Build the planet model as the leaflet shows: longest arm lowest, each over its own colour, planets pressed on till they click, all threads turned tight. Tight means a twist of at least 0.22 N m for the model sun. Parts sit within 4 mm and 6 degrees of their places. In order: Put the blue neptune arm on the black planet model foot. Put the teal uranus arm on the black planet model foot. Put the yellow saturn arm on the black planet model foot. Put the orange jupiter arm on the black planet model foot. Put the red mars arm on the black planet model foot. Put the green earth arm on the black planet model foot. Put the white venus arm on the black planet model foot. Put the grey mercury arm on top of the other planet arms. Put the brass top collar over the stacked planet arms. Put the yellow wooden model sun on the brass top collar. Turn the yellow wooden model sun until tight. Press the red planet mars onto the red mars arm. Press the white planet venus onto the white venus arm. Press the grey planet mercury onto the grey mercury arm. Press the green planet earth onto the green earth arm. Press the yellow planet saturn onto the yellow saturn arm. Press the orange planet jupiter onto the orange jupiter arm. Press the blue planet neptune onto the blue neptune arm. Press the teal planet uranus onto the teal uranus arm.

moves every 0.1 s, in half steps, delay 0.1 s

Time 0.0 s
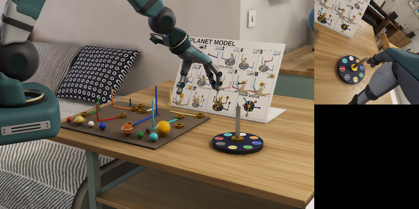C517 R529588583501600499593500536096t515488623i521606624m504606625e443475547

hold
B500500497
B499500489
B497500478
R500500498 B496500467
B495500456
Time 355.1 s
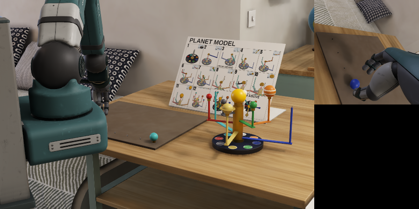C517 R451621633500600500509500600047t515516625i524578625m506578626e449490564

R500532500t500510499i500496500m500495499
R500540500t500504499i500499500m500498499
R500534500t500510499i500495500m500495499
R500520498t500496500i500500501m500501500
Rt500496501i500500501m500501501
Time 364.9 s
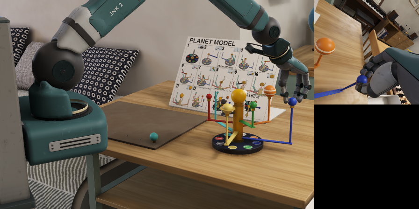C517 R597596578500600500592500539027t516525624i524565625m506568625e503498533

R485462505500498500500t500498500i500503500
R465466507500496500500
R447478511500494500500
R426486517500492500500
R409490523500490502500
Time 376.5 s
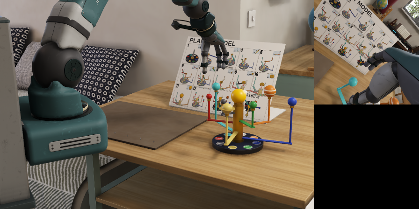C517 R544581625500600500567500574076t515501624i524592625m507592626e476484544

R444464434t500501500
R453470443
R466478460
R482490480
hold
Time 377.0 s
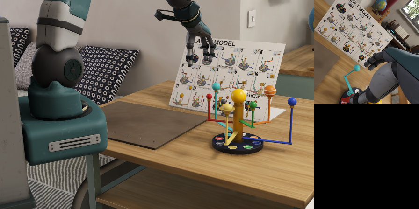C517 R532572610501600500567499574076t515502624i524592625m507592626e464474531

hold
hold
hold
hold
hold
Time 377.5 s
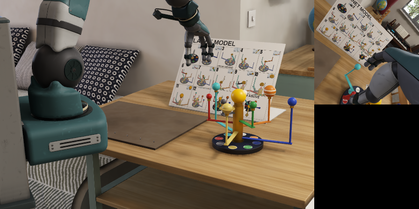C517 R531572610500600500567500574076t515502624i524592625m507592626e463474530

hold
hold
hold
hold
hold
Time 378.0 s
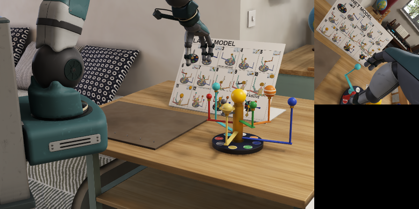C517 R531572610500600500567500574076t515502624i524592625m507592626e464474530

done
